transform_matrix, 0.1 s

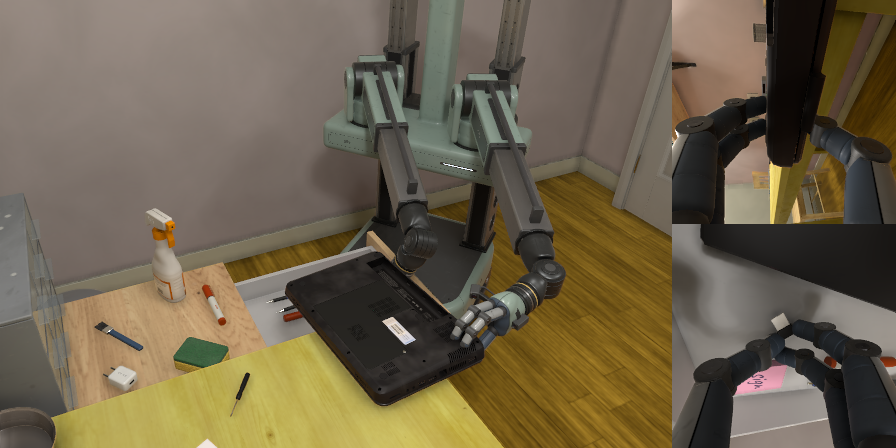R 605 99 23, 2 -43 -90, 93 -32 17, 0, tips 0 -8 144, 12 15 147, -12 -2 142. L 879 384 256, 91 -40 -12, -11 4 -99, 25, tips 0 21 145, 12 -20 145, -12 -21 146. Camera 1652 529 1000, -74 -38 -55, -46 89 1
right matrix: 0.362 0.932 0.019 0.605 0.846 -0.320 -0.426 0.099 -0.391 0.171 -0.904 0.023; gripper: 0.000; thumb: 0.000 -0.008 0.144; index: 0.012 0.015 0.147; middle: -0.012 -0.002 0.142
left matrix: -0.399 -0.109 0.910 0.879 -0.917 0.043 -0.397 0.384 0.004 -0.993 -0.117 0.256; gripper: 0.025; thumb: 0.000 0.021 0.145; index: 0.012 -0.020 0.145; middle: -0.012 -0.021 0.146

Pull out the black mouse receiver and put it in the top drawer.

right matrix: 0.363 0.932 0.019 0.605 0.846 -0.321 -0.425 0.099 -0.390 0.170 -0.905 0.019; thumb: 0.000 0.005 0.138; index: 0.012 -0.005 0.138; middle: -0.012 -0.006 0.140
left matrix: -0.391 -0.118 0.913 0.879 -0.920 0.041 -0.389 0.385 0.008 -0.992 -0.124 0.256; gripper: 0.009; thumb: 0.000 -0.017 0.122; index: 0.012 0.005 0.137; middle: -0.012 0.012 0.128
